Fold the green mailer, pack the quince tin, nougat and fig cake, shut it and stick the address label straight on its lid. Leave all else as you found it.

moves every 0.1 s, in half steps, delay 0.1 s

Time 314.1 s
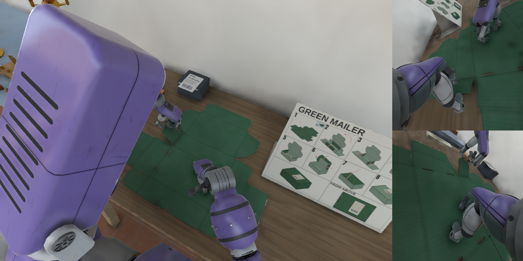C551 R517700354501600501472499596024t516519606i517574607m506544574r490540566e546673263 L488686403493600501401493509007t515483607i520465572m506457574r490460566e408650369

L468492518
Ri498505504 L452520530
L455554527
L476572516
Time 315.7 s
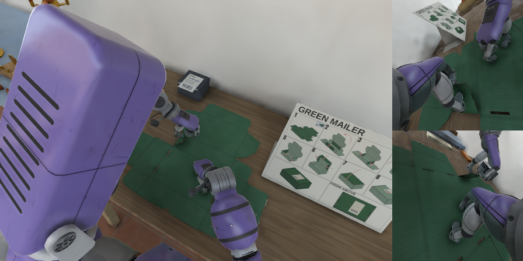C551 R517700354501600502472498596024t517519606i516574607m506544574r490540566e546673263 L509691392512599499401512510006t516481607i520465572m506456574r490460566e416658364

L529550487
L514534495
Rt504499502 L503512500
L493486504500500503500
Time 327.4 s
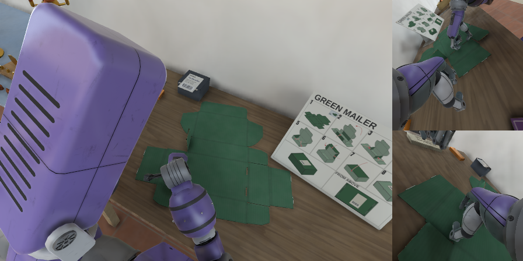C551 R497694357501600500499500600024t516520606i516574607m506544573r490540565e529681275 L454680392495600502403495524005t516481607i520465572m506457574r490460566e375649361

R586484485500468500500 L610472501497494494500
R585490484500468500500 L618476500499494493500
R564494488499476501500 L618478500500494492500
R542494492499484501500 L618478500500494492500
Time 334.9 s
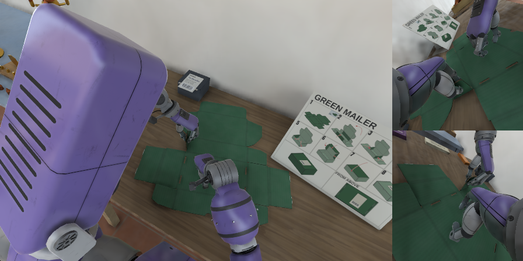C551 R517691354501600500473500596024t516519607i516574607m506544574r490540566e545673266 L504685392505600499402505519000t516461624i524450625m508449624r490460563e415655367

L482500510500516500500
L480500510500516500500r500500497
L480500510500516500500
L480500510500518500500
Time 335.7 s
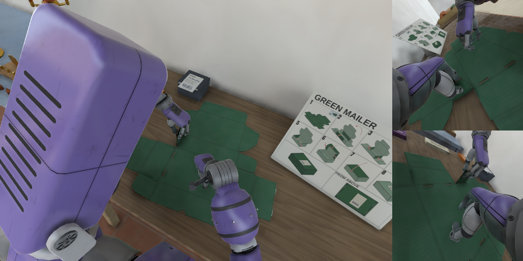C551 R517691354501600500473500596024t516519607i516574607m506544574r490540566e544673266 L495685397505600498409506542000t516461624i524449626m507450624r490459557e414652368

L487500506500512500500
L493500504500506500500
Li493521489m498512493r500499499
L499498501501502501500
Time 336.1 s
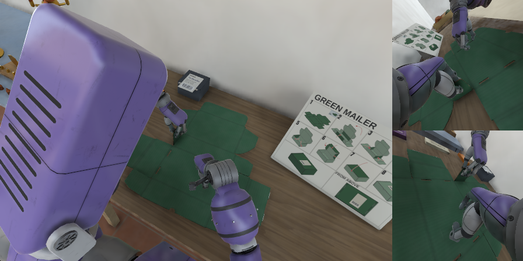C551 R517691354501600500473500596024t516519607i516574607m506544574r490540566e544673266 L493685398505600497412506547000t516462624i524450626m507450624r490458556e415651369

hold
hold
hold
R503518506500496500500 Lt503474488i495516493m500509495
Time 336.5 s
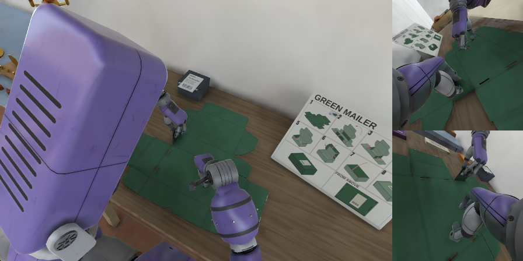C551 R517691354501600500473500596024t516519607i516574607m506544574r490540566e545673266 L493685398505600498412505547000t516461624i524450626m506450624r490457556e415651369

R506536510500492500500 Lt501491497i498505498m500503498
R506542510500494500500 Lt500501500i501500500m499500500
R504538507500496500500 Lt501501500i501499500m499499500
R501532501 Lt500502500i501498500m500498500
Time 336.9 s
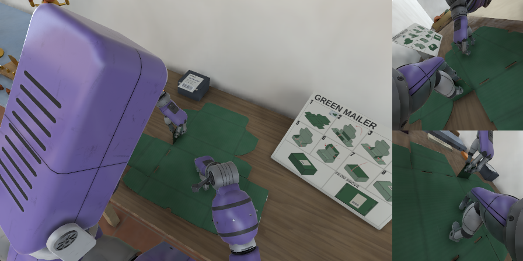C551 R518699356501600500469500595024t516519607i516574607m506544574r490540566e543674265 L493685398505600498412505548001t516464624i524448626m505448625r490457556e415651369

R500524500 L500498500t500501499i500496500m500498499
R501520499i500501501 L499486501500496500500t500505500i501492500m500494500r500501502
L496470504500492500500t500510500i500488499m500488501r500501505
Ri500501502 L486456499499484501500t500515500i500484499m500483501r500501505
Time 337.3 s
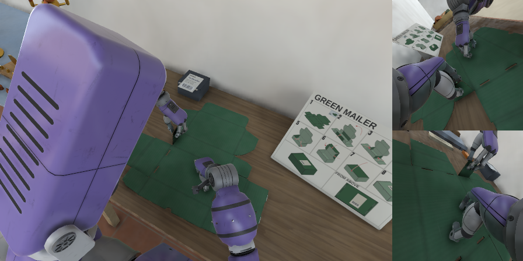C551 R518700356501600500468500595024t516520606i517574606m506544574r490540566e543674265 L492681398505600498411505545012t516469624i524441626m506442624r490458558e414650369

L472452490500478503500t500513501i499485500m500484501r500501506
Ri499501502 L446474470501472507500t500507500r500501505
L424500447501468510500r500501504e392514481
Ri499501503 L412518434501466510500m501498500r500501503
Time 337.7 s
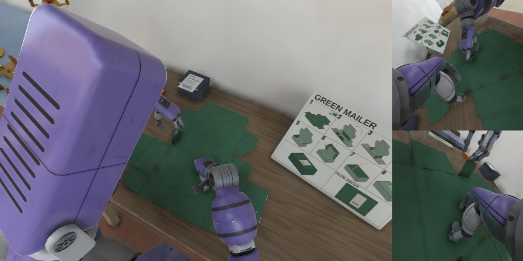C551 R518700356501600500468500595024t516520606i517574606m506544574r490540566e543674265 L481676391500600500403500526039t516480624i524426626m506426625r490459564e397651368

Ri499502503 L415522434501466510500
L432520448501474510500r500500501
L457514466500484508500
L478508485498492504500
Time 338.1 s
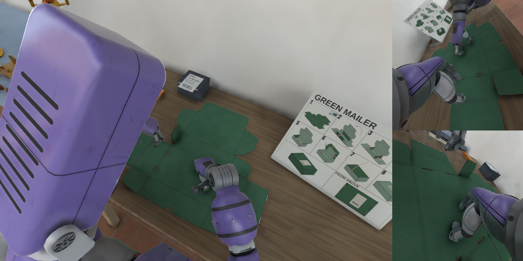C551 R518700356501600501468499595024t516519606i517574607m506544574r490540566e543674265 L466679379494600501400494506039t516480624i523426626m507425625r490460566e378652361

Ri499503503
hold
L503500503
hold
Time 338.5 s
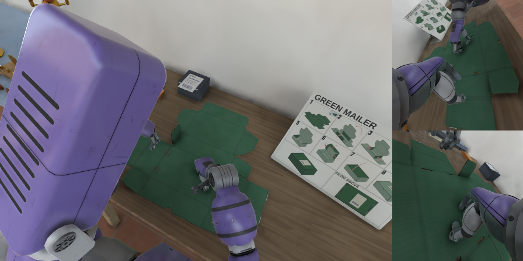C551 R518700356500600501468499595024t516519606i517574607m506544574r490540566e543674265 L465679379493600501400493505039t516480624i523426626m507425625r490460566e377651361

Ri499504504
Rt500499502 L501502504
hold
R500520497
hold
Ri498505503
hold
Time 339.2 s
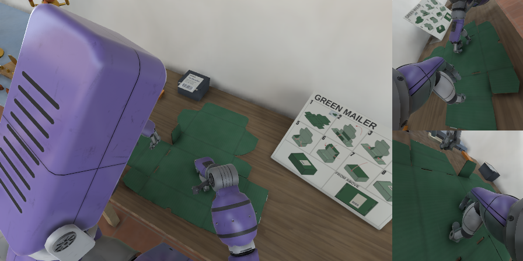C551 R518700356500600501469499595024t516519606i516573607m506544574r490540566e543674265 L465680379493600501400493505039t516480624i523426626m507425625r490460566e377651361

Ri498506504 Lt499501501i500498500m500501500
Lt499508502i498490502m499510495
Lt499519502i495479501m498523480
Rt501500501 Lt500526499i493474498m499529461
Ri498507504 Lt500524497i494479496m501520456
Lt501515497i496488497m501508471
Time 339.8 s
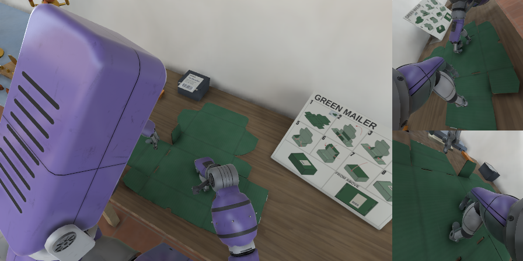C551 R518700356500600501468499595024t516519606i516573607m506544574r490540566e543674264 L465680379493600501400493505059t515502626i518402626m505453596r490460566e377651361

Lm501502490
Rt502499501 Lm500500496
Ri498507504
Ri498508504 L500502500t500495502i500505502
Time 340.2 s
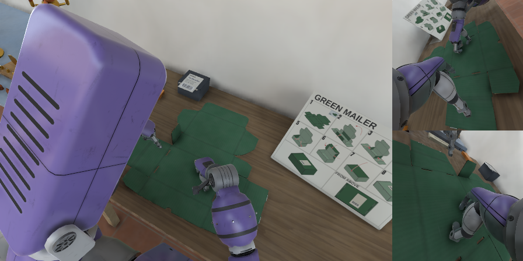C551 R518700356500600502468499595024t516519606i516574607m506544574r490540566e543674264 L465680379493600501400493505072t515512623i515394624m506457576r490460566e377651361

L499504499t500489502i500511502
L496508496t500489501i500511501
Rt503499501 L494510490t500488500i500512498
L490512485i500511492
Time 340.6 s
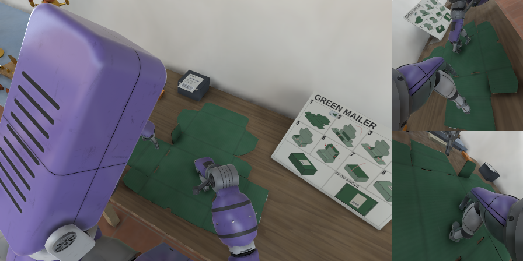C551 R518700356500600502468499595024t516519606i516574607m506544574r490540566e543674264 L464681378493600501400493505057t515503625i515406625m506456574r490460566e376652360

Ri498509504 L488514484i500513485
L490514485t500499497i501511484
Rt503499501 L491514484t500496494i501508490
L490514482t500490486i500503496
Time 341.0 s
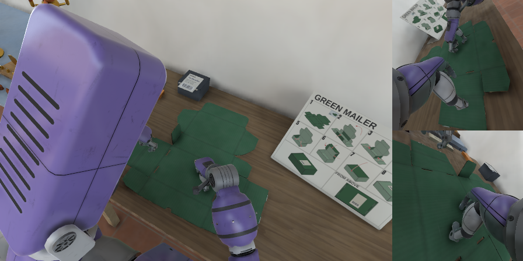C551 R518700356500600502468499595024t517520606i516574607m506544574r490540566e543674264 L461683374493600501400493505041t516495624i516422609m506456574r490460566e372652358

L488516484t500489484i500502500
Rt503498501i498510504 L488516484t500490487i500501500
L490514482t499498503i501506499m500500499r500500499
Rt503498501 L490514485t499503502i500501499m501500500r500499500
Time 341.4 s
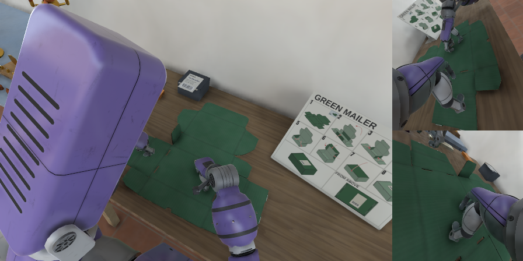C551 R518700356500600502468498595024t517519606i516574607m506544574r490540566e543674264 L459686370493600501400493505027t516483608i516425608m506456574r490460566e368652355

L490514485t500499498m500500501r500500501
L488514484t501494495i501504499m500500499r500500499
L488514484t500501497i500499500m499500500r500501500
L488514484t501499499i500498501
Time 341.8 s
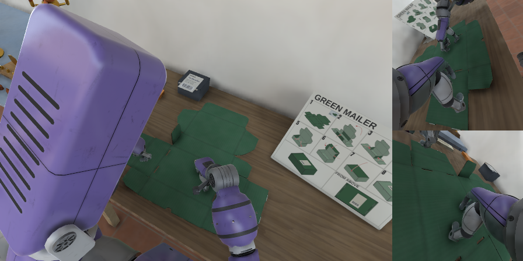C551 R518700356500600502468499595024t517519606i516574607m506544574r490540566e543674264 L456689366493600501400493505023t516481608i517429607m506456574r490460566e364651352

Ri498511504 L490514482t500500499m500500501r500500501
L491514484
L490514485
Rt503498502 L492512488
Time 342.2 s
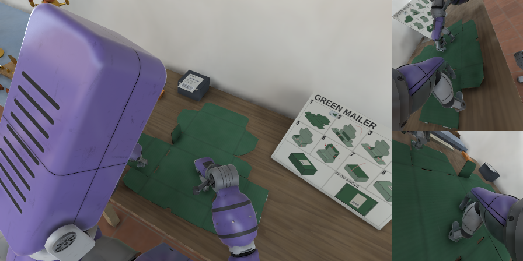C551 R518700356500600502468499595024t518519606i516574607m506544574r490540566e543674264 L453692362493600501400493505024t516481607i517425608m506456574r490460566e361650350

L493508493
L497506497
Ri498511504
hold
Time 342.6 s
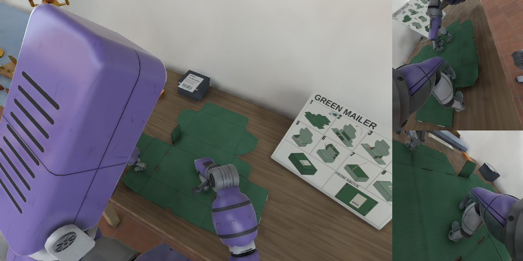C551 R518700356500600502468499595025t518520606i516575607m506544574r490540566e543674264 L452693360493600501400493505024t516481607i517425608m506456574r490460566e359649349

Rt503498501
hold
Li504506503
Li504509500
Li504511496
Rt502497502 Li502511495
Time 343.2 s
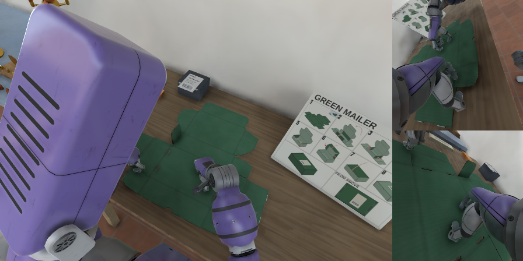C551 R518700356500600502468499595025t518519606i516575607m506544574r490540566e543674264 L452693360493600501400493505020t516481607i521434608m506456574r490460566e359649349

Li501511494
Li501510494
Li500509493
Li499508493
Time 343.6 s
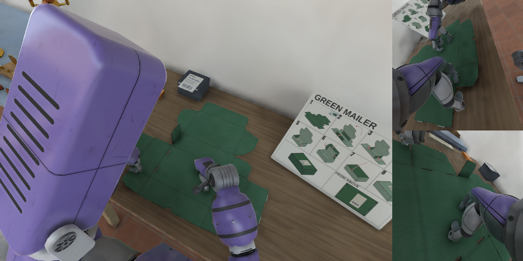C551 R518700356500600501468499595025t518519606i516575607m506544574r490540566e543674264 L452693360493600501400493505014t516481607i522447600m506456574r490460566e359649349

Li499508492
Li499507492
Rt502497501 Li498506492
Li499506492
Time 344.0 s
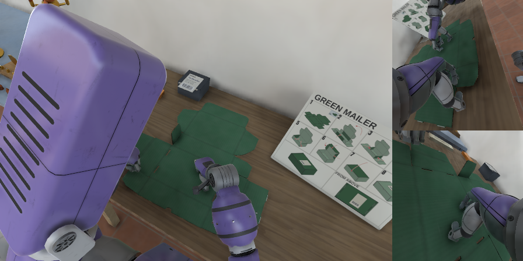C551 R518700356500600501468499595025t518519606i516575607m506544574r490540566e543674264 L452693360493600501400493505009t516481607i521456590m506456574r490460566e359649349

Li499505491
L503506500i500505491
L506516497i500504491
L507524496i500503492
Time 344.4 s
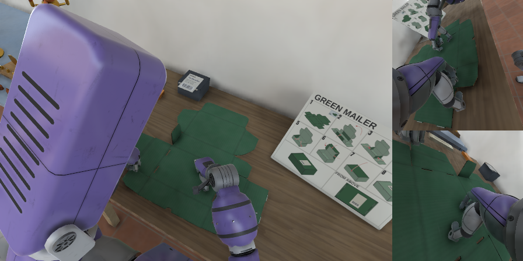C551 R518699356500600501468499595025t518519606i516575607m506544574r490540566e543674264 L453695360493600501400493505006t516481607i520462579m506456574r490460566e360650349

L509526498i500503493
L507526499
Ri497509504 L507522499
L512514495
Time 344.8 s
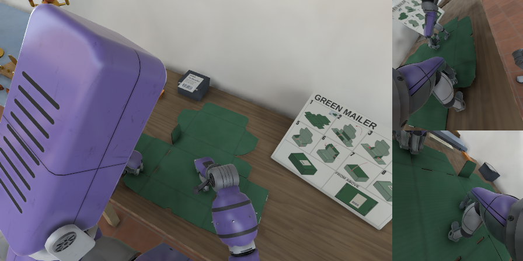C551 R518699356500600501468499595025t518519606i516575607m506544574r490540566e543674264 L454700359493600501400493505005t516481607i520465572m506456574r490460566e361653348

L520506493
L520502493
hold
L503498500
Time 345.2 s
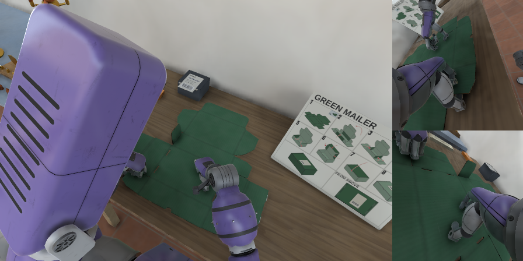C551 R518699356500600501468499595025t518519606i516575607m506544574r490540566e543674264 L457701357493600501400493505005t516481606i520465572m506456574r490460566e364656348

L501488501
L503476500
L507468499
L511464498
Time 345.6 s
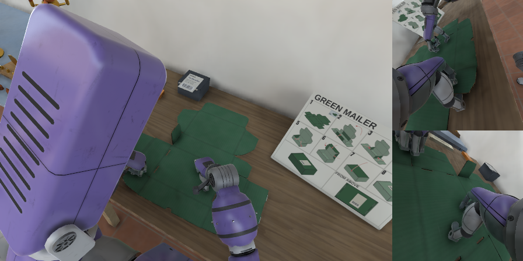C551 R518699356500600501468499595025t518519606i516575607m506544574r490540566e543674264 L458696357493600501400493505005t516481607i520465572m506456574r490460566e365655350

Ri498508504 L519460494
L523462490
L531464486
L513470496
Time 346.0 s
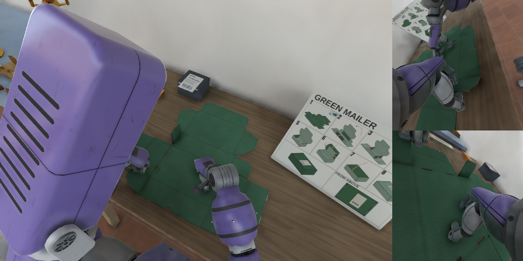C551 R518699356500600501468499595025t518519606i516575607m506544574r490540566e543674265 L463688355493600501400493505005t516481607i520465572m506456574r490460566e371657353

L476476516
Rt502498500 L452500527
L449538527
L462548520
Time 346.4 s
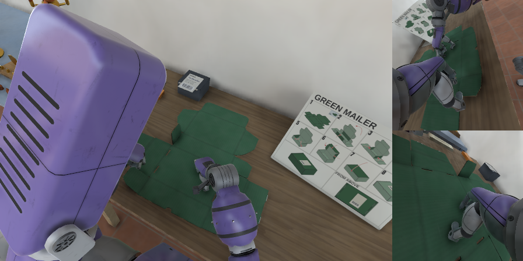C551 R518700356500600502468499595025t518519606i516575607m506544574r490540566e543674264 L455688359493600501400493505005t516481607i520465572m506456574r490460566e363651351

Rt501498500 L482528510
hold
Rt502498500
Ri498508505
L501518501
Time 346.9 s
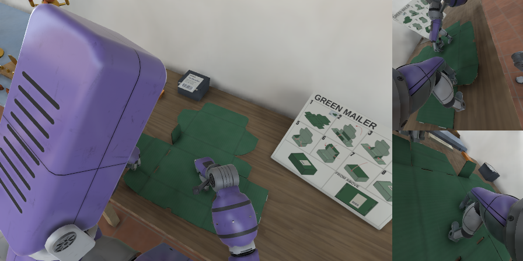C551 R518700356500600502468498595025t518519606i516575607m506544574r490540566e543674264 L453692360493600501400493505005t516481607i520465572m506456574r490460566e360650350

L503550500
L516556494499502496500
Rt502499500 L535530488499502487500
L543498485499500487500
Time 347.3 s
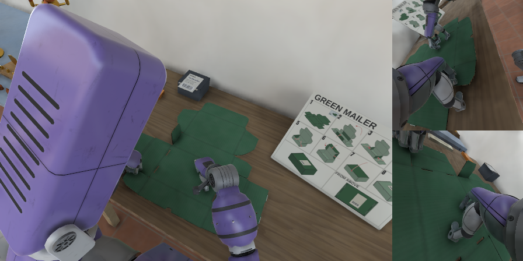C551 R518699356500600502468498595026t519518606i516575608m506544574r490540566e543674264 L455700359496600500400496506005t516481607i520465572m506456574r490460566e362655347

L539472484
L541454482
L552444477
Rt502500500i498508504 L566452468499500496500
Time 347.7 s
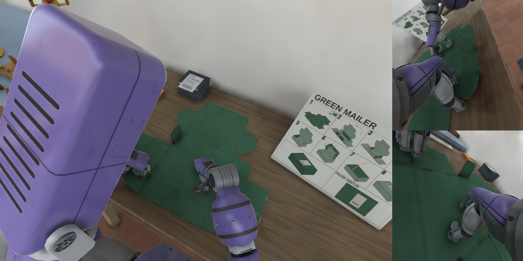C551 R518699356500600502468498595026t519518606i516575608m506544574r490540566e543674264 L464693354500600500400500506005t516481607i520465572m506456574r490460566e371660351

L577472463501500489500
L576498465499500484500
Rt501500500 L566524468500500482500
L555542475499500484500m500501498
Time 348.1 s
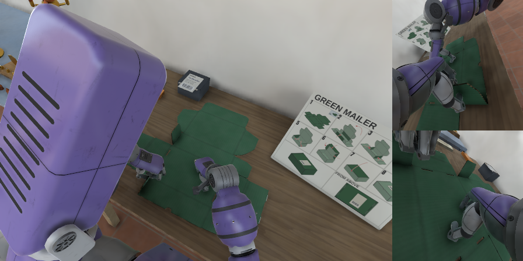C551 R518699356500600502468498595026t520519606i516575608m506544574r490540566e543674264 L480689347508600500401508506010t514485609i520465572m506455576r490460566e383669350

L538552482m500501499
L520542493
L507524499499498499500
L498500504499500501500
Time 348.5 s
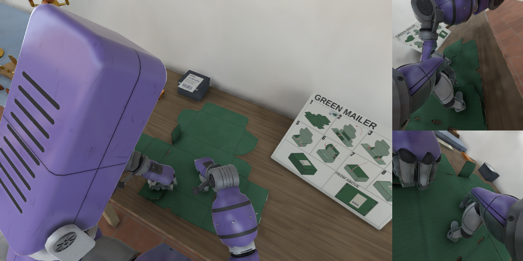C551 R518699356500600502468498595025t520519606i516575608m506544574r490540566e543674264 L487697343514599500401514506005t516481606i520465572m506456574r490460566e386673346

L492476509500500506500t501500500
L489446521500500508500
Ri498507504 L485424535501500513500
L484426549502500514500
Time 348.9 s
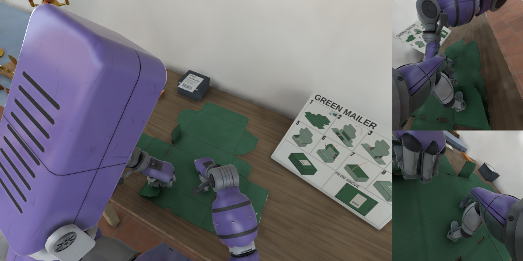C551 R518700356500600502468498595025t520519606i516575608m506544574r490540566e543674264 L485689346509600499401509506005t516481606i520465572m506456574r490460566e389668353

L482436561501502513500
L469462570499504511500
L445490579501508510500
L425512581500512508500
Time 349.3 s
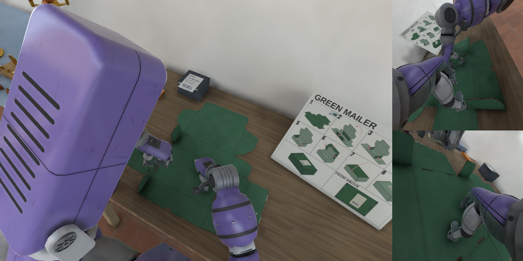C551 R518700356500600502468498595025t520519606i516575608m506544574r490540566e543674264 L479678359500600501400500508005t516481606i520465572m506456574r490460566e387659360

L419520580500514506500
L419522580500512506500
L422524578501512507500
L425534572501510504500
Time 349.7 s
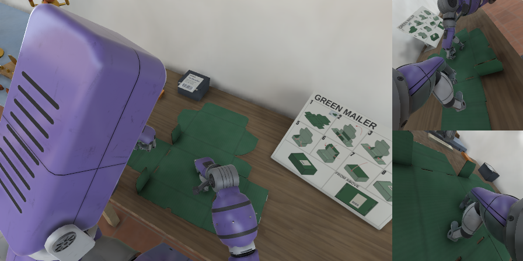C551 R518700356500600502468498595025t520519606i516575608m506544574r490540566e543674264 L461682377495600501402495517005t516481606i520465572m506456574r490460566e374653358

L433548560
L445554546500502503500
Rt500501500i498506504 L457548539
L472534525501500501500
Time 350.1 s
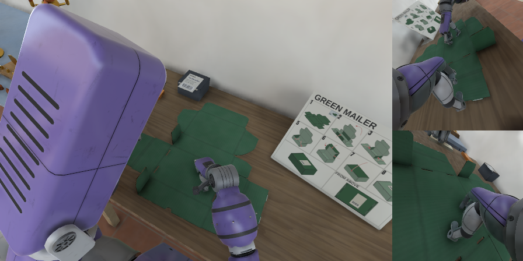C551 R518700356500600502468498595025t520519606i516575608m506544574r490540566e543674264 L447692389494600501403493521005t516481606i520465572m506456574r490460566e368652355

L488516511
hold
Rt499500500
hold
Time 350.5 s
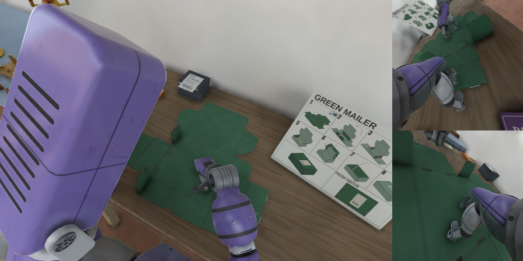C551 R518700356500600502468498595025t520519606i516575608m506544574r490540566e543674264 L445695391493600502403493521005t516481606i520465572m506456574r490460566e367652355

L501506501
Rt499500501 L504514502
L507520499
L507522499
